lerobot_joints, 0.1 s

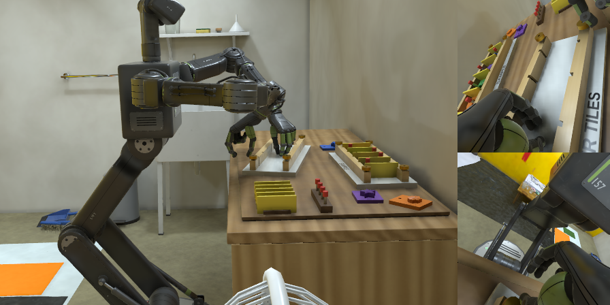R joints 89 33 -94 106 124 -91 -98, 316 -101 80, 0 0 -100, -98 17 0, 32, tips 17 24 124, 23 71 125, 6 71 125, -10 41 66, -22 39 60. L joints 106 38 -124 110 85 -28 15, 457 74 45, 1 0 -100, -52 86 0, 15, tips 15 -32 124, 23 -62 125, 6 -62 125, -10 -40 66, -21 -39 59. Torso joints 406. Base. Camera 311 -1806 445, -2 98 -21, 100 2 -3
{"right_j1.pos": 88.8, "right_j2.pos": 33.5, "right_j3.pos": -94.0, "right_j4.pos": 105.8, "right_j5.pos": 124.4, "right_j6.pos": -91.3, "right_j7.pos": -98.4, "right_grip.pos": 33, "right_thumb_x.pos": 16.8, "right_thumb_y.pos": 24.2, "right_thumb_z.pos": 124.0, "right_index_x.pos": 23.4, "right_index_y.pos": 70.6, "right_index_z.pos": 125.2, "right_middle_x.pos": 6.1, "right_middle_y.pos": 71.1, "right_middle_z.pos": 125.1, "right_ring_x.pos": -9.9, "right_ring_y.pos": 40.5, "right_ring_z.pos": 66.2, "right_little_x.pos": -21.7, "right_little_y.pos": 39.0, "right_little_z.pos": 59.5, "left_j1.pos": 106.3, "left_j2.pos": 38.3, "left_j3.pos": -123.6, "left_j4.pos": 109.6, "left_j5.pos": 85.0, "left_j6.pos": -27.8, "left_j7.pos": 14.5, "left_grip.pos": 16, "left_thumb_x.pos": 14.8, "left_thumb_y.pos": -31.8, "left_thumb_z.pos": 124.4, "left_index_x.pos": 23.2, "left_index_y.pos": -62.2, "left_index_z.pos": 125.5, "left_middle_x.pos": 6.2, "left_middle_y.pos": -62.2, "left_middle_z.pos": 125.4, "left_ring_x.pos": -9.7, "left_ring_y.pos": -39.9, "left_ring_z.pos": 65.7, "left_little_x.pos": -21.5, "left_little_y.pos": -39.2, "left_little_z.pos": 59.2, "t1.pos": 405.6, "forward.pos": 0.0, "left.pos": 0.0, "turn_left.pos": 0.0}

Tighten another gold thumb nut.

{"right_j1.pos": 88.5, "right_j2.pos": 33.0, "right_j3.pos": -93.4, "right_j4.pos": 100.0, "right_j5.pos": 124.2, "right_j6.pos": -94.6, "right_j7.pos": -102.6, "right_grip.pos": 34, "right_thumb_x.pos": 15.6, "right_thumb_y.pos": 23.3, "right_thumb_z.pos": 124.3, "right_index_x.pos": 23.3, "right_index_y.pos": 70.6, "right_index_z.pos": 125.2, "right_middle_x.pos": 6.1, "right_middle_y.pos": 71.1, "right_middle_z.pos": 125.1, "right_ring_x.pos": -9.9, "right_ring_y.pos": 40.5, "right_ring_z.pos": 66.4, "right_little_x.pos": -21.5, "right_little_y.pos": 39.0, "right_little_z.pos": 59.5, "left_j1.pos": 104.8, "left_j2.pos": 38.2, "left_j3.pos": -124.3, "left_j4.pos": 109.2, "left_j5.pos": 82.8, "left_j6.pos": -26.3, "left_j7.pos": 15.6, "left_grip.pos": 1, "left_thumb_x.pos": 17.9, "left_thumb_y.pos": -37.5, "left_thumb_z.pos": 123.4, "left_index_x.pos": 23.2, "left_index_y.pos": -62.0, "left_index_z.pos": 125.7, "left_middle_x.pos": 6.2, "left_middle_y.pos": -62.4, "left_middle_z.pos": 125.5, "left_ring_x.pos": -9.8, "left_ring_y.pos": -40.0, "left_ring_z.pos": 65.8, "left_little_x.pos": -21.3, "left_little_y.pos": -39.3, "left_little_z.pos": 59.3, "t1.pos": 405.1, "forward.pos": 0.0, "left.pos": 0.1, "turn_left.pos": 0.0}
